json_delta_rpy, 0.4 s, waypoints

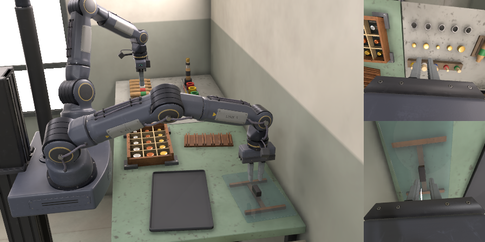R 667 -204 77, 0 0 -100, -100 -5 0, 22. L 324 517 185, 0 0 -100, 0 100 0, 14. Base. Camera 291 -1314 840, 11 90 -43, 99 -13 -3

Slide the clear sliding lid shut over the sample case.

{"right": {"position": {"x": 6.7, "y": -7.5, "z": -15.4}, "rotation": {"roll": 0.0, "pitch": 0.0, "yaw": 0.7}}, "left": {"position": {"x": -0.1, "y": 0.2, "z": -0.1}, "rotation": {"roll": 0.1, "pitch": 0.0, "yaw": 0.0}}, "base": {"forward": -0.1, "left": 0.1, "turn_left": 0.0}}
